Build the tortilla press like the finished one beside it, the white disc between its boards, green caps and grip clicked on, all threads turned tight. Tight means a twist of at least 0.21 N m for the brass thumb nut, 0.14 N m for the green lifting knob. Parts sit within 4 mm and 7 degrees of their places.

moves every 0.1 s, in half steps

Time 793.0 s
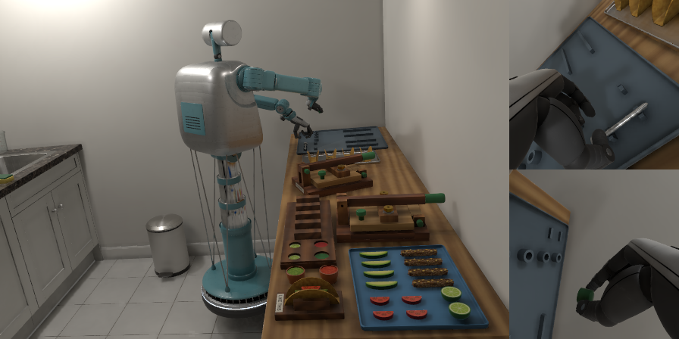C518 R581636903561570537448500585006t515532624i516561625m506545563e559584797 L553669873500600500401500510010t517472606i518437607m506456573e462600899

L513542491t500500501i500499500m500500501
L502524499t500500501m500500501
hold
L500500500
hold
L500504500499502498500
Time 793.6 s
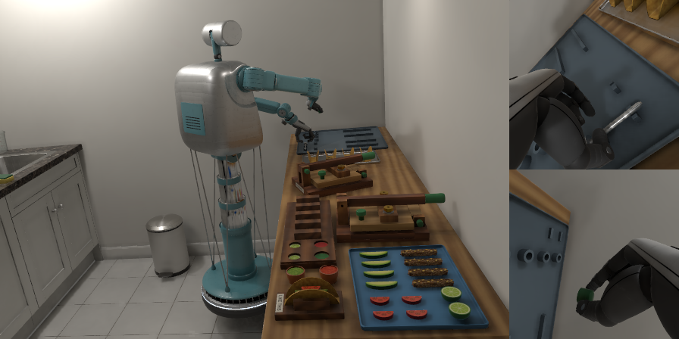C518 R581636903561570537448500585006t515532624i516561625m506545563e559584796 L554674872500600500401500510011t518471607i518434607m506457574e464602894

L500516500499506498500
L501526502500508500500
L502528499500506500500
L502524499500504500500
L500514500
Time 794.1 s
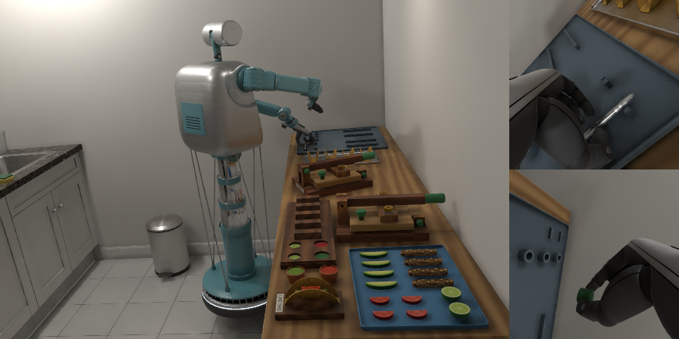C518 R581636903561570537448500585006t515532624i516561625m506545563e559585796 L554679872500600500401500515011t518471607i518434607m506457574e465604891

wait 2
Lt500499499i500501500
Lt500495499i500505500
Lt500495500
Li500505500
Li501505500
